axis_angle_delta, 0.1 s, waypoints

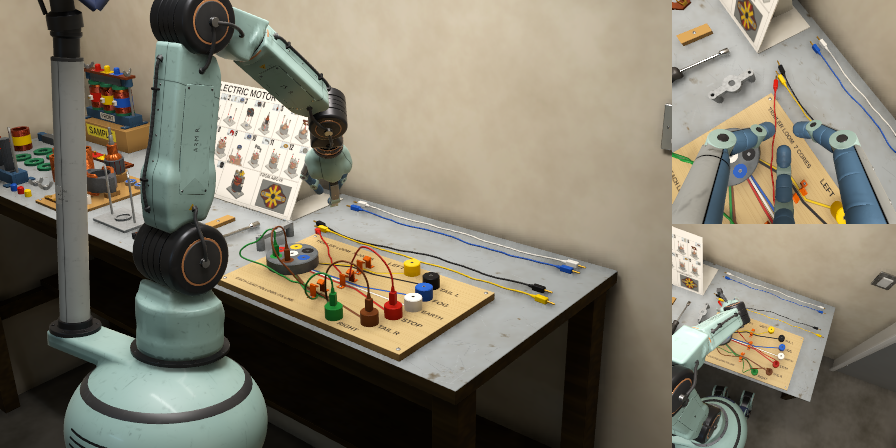R 433 32 155, 45 35 -82, 37 -91 -19, 25, tips 0 -20 146, 18 10 147, -18 10 147. Base. Camera -943 -977 782, 75 54 -38, 57 -82 -5

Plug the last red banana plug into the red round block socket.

position: 2.8 3.5 -3.2; rotation: 0.51 0.35 -0.79 28.0; gripper: 2.5; thumb: 0.0 0.0 0.0; index: 0.0 0.0 0.0; middle: 0.0 0.0 0.0
base: 0.0 0.0 0.0
